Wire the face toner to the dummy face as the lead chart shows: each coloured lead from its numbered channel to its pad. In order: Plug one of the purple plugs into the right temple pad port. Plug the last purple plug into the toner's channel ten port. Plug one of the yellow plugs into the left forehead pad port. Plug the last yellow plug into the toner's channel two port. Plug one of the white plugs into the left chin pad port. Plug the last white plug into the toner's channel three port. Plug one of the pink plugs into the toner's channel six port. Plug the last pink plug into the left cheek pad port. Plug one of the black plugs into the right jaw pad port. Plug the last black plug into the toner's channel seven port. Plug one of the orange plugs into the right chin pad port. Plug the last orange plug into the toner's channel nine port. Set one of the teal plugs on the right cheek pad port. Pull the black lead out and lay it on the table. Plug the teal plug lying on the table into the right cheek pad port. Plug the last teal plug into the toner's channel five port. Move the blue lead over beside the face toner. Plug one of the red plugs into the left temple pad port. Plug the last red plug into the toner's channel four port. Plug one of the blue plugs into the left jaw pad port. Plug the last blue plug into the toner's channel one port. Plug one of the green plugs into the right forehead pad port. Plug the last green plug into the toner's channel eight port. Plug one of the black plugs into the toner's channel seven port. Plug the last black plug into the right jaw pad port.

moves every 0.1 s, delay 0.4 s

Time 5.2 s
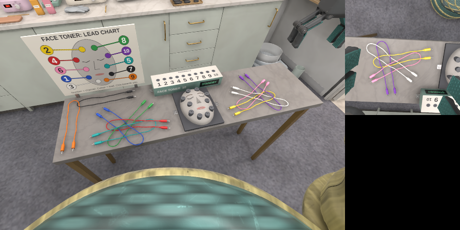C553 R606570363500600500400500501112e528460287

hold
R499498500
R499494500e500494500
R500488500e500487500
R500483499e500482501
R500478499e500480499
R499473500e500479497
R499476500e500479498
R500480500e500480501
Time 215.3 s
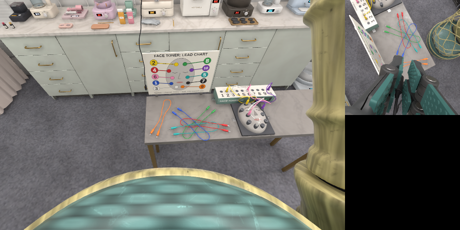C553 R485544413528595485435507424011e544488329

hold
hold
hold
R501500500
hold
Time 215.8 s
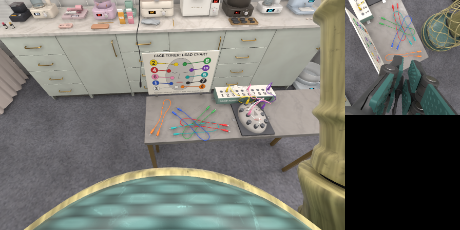C553 R485539413520597483435500424011e548488328

R500500499
hold
hold
hold
hold
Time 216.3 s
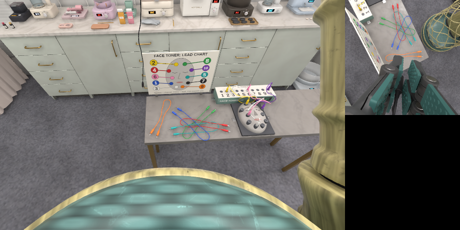C553 R485539413520597483435500424011e548488328

hold
R500500500
hold
hold
hold
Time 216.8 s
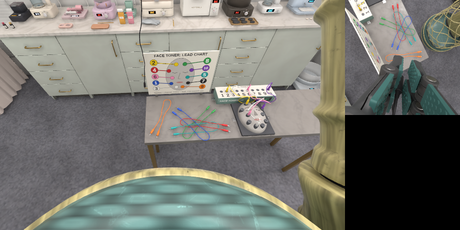C553 R485539413520597483435500424011e548488328

hold
hold
hold
hold
hold
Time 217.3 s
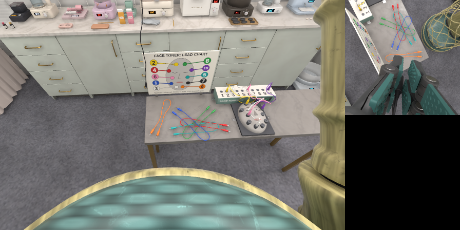C553 R486539413520597483435500424011e548488328

hold
hold
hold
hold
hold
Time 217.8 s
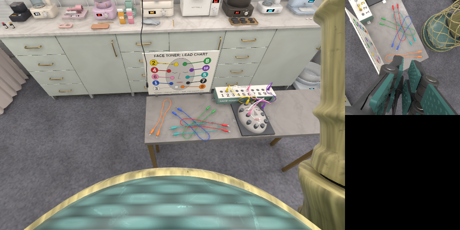C553 R486539413520597483435500424011e548488328

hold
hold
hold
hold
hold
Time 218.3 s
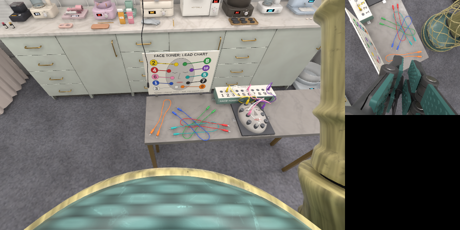C553 R486539413520597483435500424011e548488328

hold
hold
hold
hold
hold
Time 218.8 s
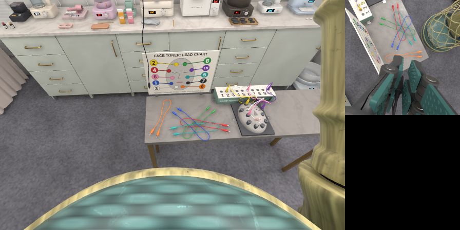C553 R486539413520597483435500424011e548488328

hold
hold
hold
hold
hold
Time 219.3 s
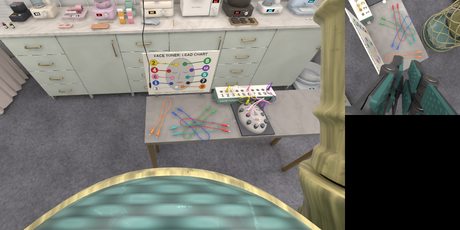C553 R486539413520597483435500424011e548488328

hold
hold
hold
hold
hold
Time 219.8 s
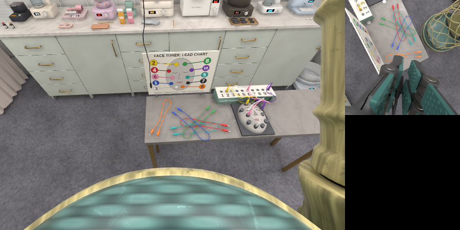C553 R486539413520597483435500424011e548488328

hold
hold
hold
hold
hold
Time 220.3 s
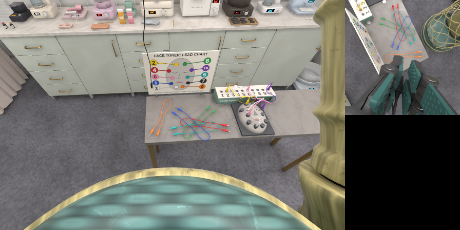C553 R486539413520597483435500424011e548488328

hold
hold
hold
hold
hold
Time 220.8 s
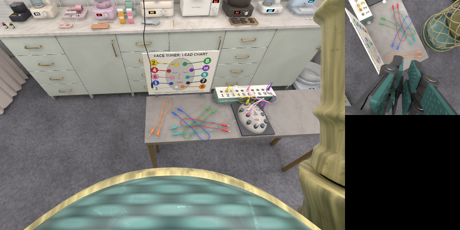C553 R486539413520597483435500424011e548488328

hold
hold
R511507497
R523515493500501500500e529496496
R535521489501502501500
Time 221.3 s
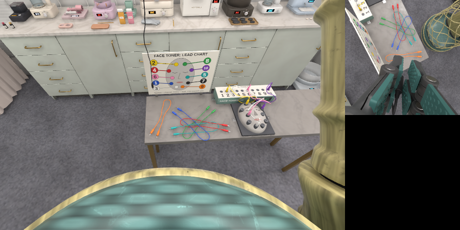C553 R486539413520597483435500424011e548488328

R541525487501503502500
R543528486502505503500
R542529486502507503500e549497487
R542528486503508503500e549499486
R543528486503509503500e548499484
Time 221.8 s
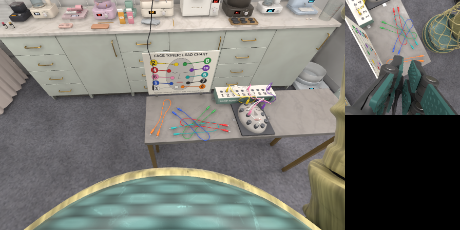C553 R497547409519597484434500425011e558486326

R544529485504510503500e547499483
R543529486504510504500
R543529488504511504500
R543529491505511503500
R543530494505511503500e539508483
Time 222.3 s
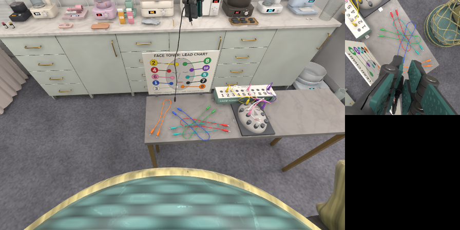C553 R523565400510599488422500437011e590484316

R544530498505511503500e537512486
R544530504505511503500e533512488
R543531508505511502500e528513491
R541532512506511501500e524514495
R539532515506511501500
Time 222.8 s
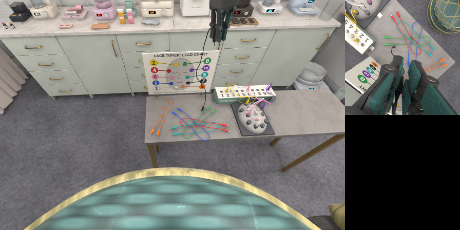C553 R544580396502600494412499452011e608486308

R538533517506511501500
R537534519507511501500
R536534521507511501500e514516504
R536534521506511501500e512517506
R536534522507511501500e509516507
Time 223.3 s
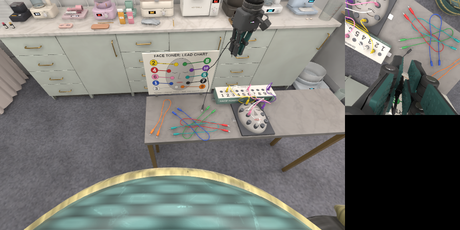C553 R567598401498600504404499472011e623494304

R535534521507511500500e507515507
R536533520507511499500e505514508
R538533519507511499500
R539532518507511500500
R540532517506511499500
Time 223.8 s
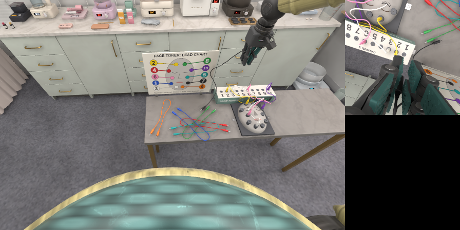C553 R590619414498599517400499494011e631504307

R541532517506509499500e504518510
R540532517505508499500e506522511
R539533516504506499500e506524511
R536534515503505499500e505525512
R527535511502503499500e503525513
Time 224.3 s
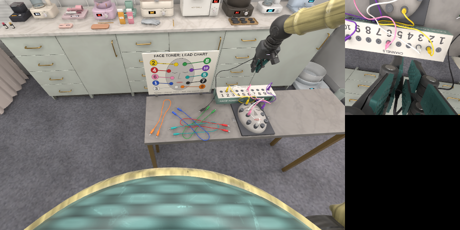C553 R612638423503596527401500514011e634513312

R516534507502501499500e500521513
R507529502e498516512
R501522500e497511509
R498511500e497506506
R497503501e498502503
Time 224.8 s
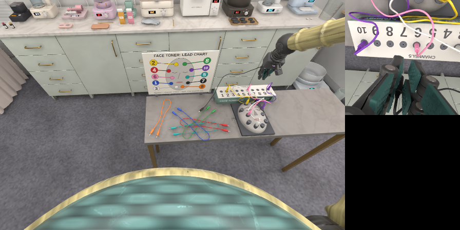C553 R628657429506595531402499522011e636527318

Re499500501
hold
hold
hold
R499498499
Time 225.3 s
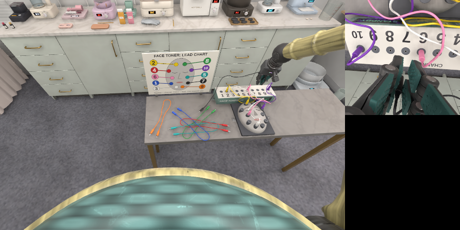C553 R629663429507595532402500521011e636530321

R498498499
hold
R499499500
hold
hold
R498504499
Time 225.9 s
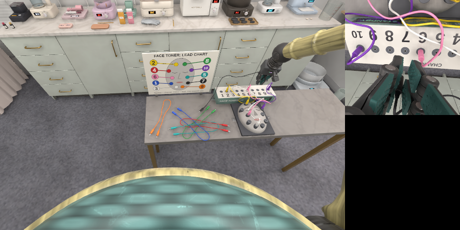C553 R628663429507595532402500521011e635530321

R498511498
R498523498
R499531499e495517512
R499528499e496515510
R500518499e498510506
R499510499e498507505
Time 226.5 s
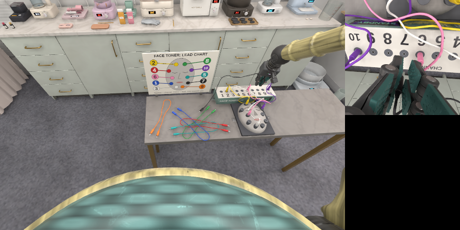C553 R628667429507595531402500522011e635531322

R498508499e498506504
R498508500e498505504
R499508501e498504503
R500504500e499503502
Re500502501
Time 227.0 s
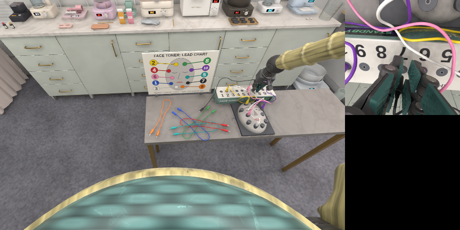C553 R628679429507595531402500521011e633538327

hold
hold
hold
hold
R500505499
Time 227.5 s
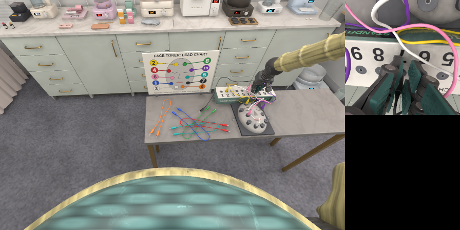C553 R628680429507594532402500521011e632539328

R500509499
R500511500
R500511499
R500511499
hold
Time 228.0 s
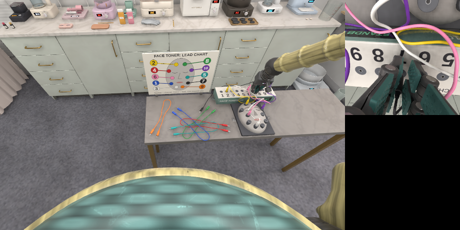C553 R628681429507594532402500521011e632539328

R500507499
R500504499
R500503499
hold
hold
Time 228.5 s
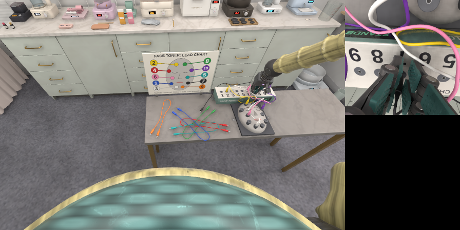C553 R628682429507594534402500522011e631540330

R500505500e503507500
R501506500e503507500
R502506499e503506500
R501506500e501505501
Re500505502
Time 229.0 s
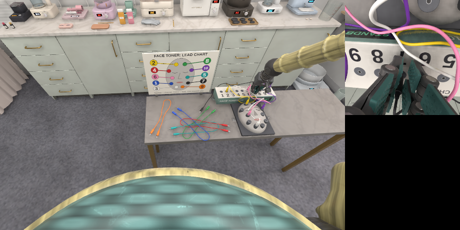C553 R628682429507594532402500521011e632540329

R499506500
R500506499
hold
R500506500
R500506502
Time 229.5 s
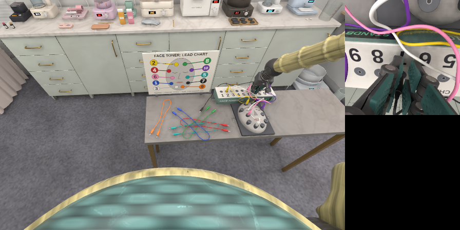C553 R628682429507594533402500521011e632540329

R500506501
hold
R500508500
R500510500
R500507500
R500503500
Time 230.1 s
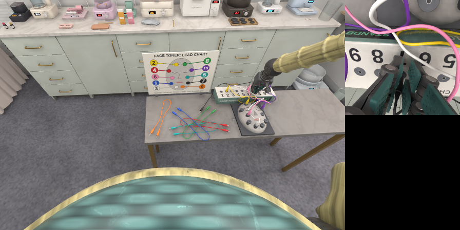C553 R628682429507594532402500521011e632540329

hold
hold
R500504501
R501505500
R502506499
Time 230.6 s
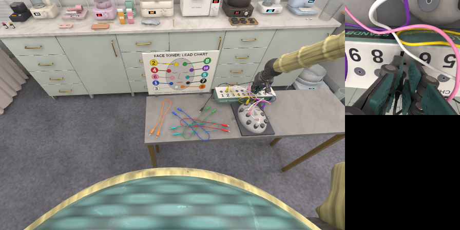C553 R628682429507594532402500521011e632540329

hold
R500506499
R499505500
R499505501
R500505503
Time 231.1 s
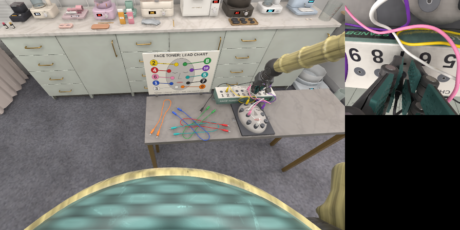C553 R628682429507594533402499521011e632540329

hold
R502506502
hold
R500506501
R500508501e500506502
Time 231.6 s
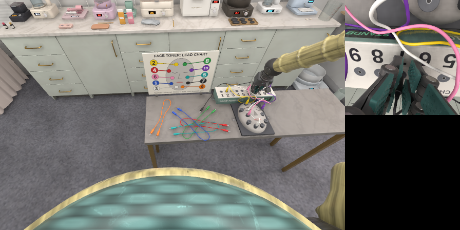C553 R628682430507595532402500521011e632541329

R500510501e501508502
R500507501e502507501
R500503501e502504500
Re502504500
hold
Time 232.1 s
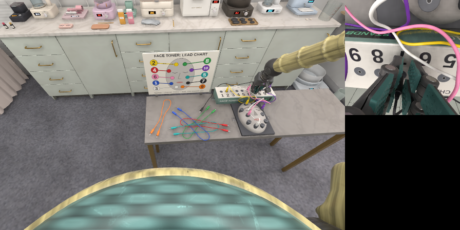C553 R628682430507594533402500522011e632540330

R500503501
hold
R500502501
R500500501
R500497501
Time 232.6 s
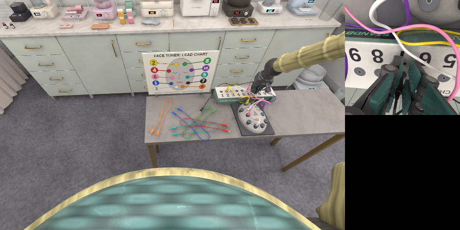C553 R628682429507594532402500521011e632540329

R501493500
R501487500
R500481501
R500479500e502488493
R499474500e505487490
R500470500e506484488
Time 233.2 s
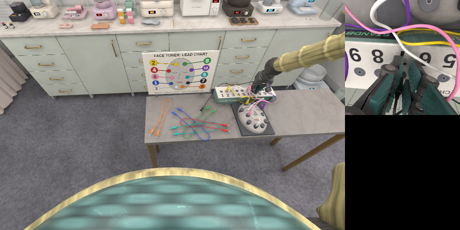C553 R628681429506595531402499521011e633539327

R499471500e504485490
R498478500e503490492
R498488500e501495496
Re500498499
hold
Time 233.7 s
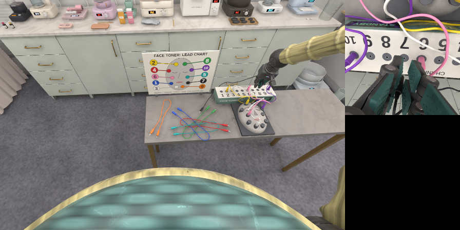C553 R628667429507595532402500521011e635531322

hold
hold
hold
R499504499
R499511498
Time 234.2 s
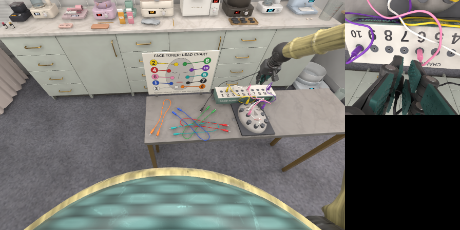C553 R628663429507595531402500521011e635530321

R499524498
R499532499e496518512
R499528500e497517510
R499518500e497510507
R499511499e497506505
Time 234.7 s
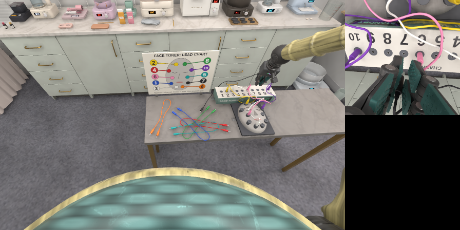C553 R628668429507595531402500521011e634532323

R499509499e498506504
R499508500e499506503
R500507500e499504503
R500506499e499503502
Re500504501
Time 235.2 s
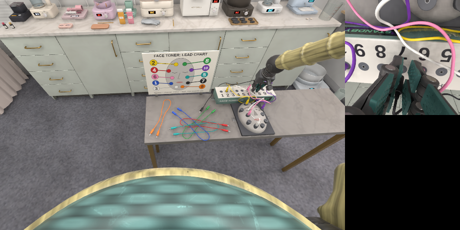C553 R628678429507595531402500521011e633538327

hold
hold
R500500499
R500496499
R500495499
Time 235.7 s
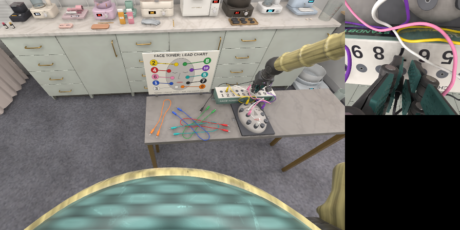C553 R628679429507594533402500521011e632538328

R500496498
R500500498
R500503499
R499505500
R499504500
